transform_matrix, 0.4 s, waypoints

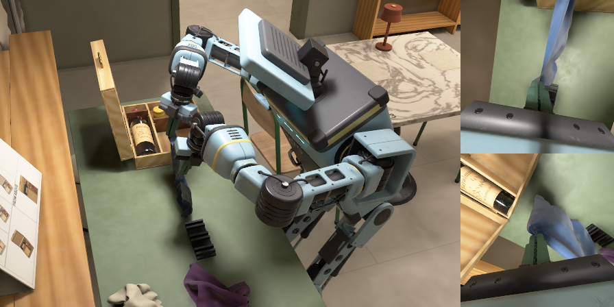R 463 -254 213, 29 -2 -96, -59 78 -20, 3. L 494 -60 216, 24 -30 -92, -95 14 -29, 2. Base. Camera 888 1020 1192, -35 -70 -62, -90 43 3
right matrix: -0.751 -0.594 0.289 0.463 -0.625 0.780 -0.020 -0.254 -0.213 -0.195 -0.957 0.213; gripper: 0.003
left matrix: -0.213 -0.946 0.243 0.494 -0.944 0.136 -0.300 -0.060 0.251 -0.293 -0.923 0.216; gripper: 0.002
base: 0.000 0.000 0.000

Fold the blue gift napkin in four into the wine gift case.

right matrix: -0.755 -0.590 0.286 0.493 -0.623 0.782 -0.028 -0.260 -0.207 -0.199 -0.958 0.185; gripper: 0.005
left matrix: -0.210 -0.948 0.240 0.523 -0.944 0.133 -0.301 -0.063 0.253 -0.290 -0.923 0.189; gripper: 0.000
base: -0.001 0.000 0.000
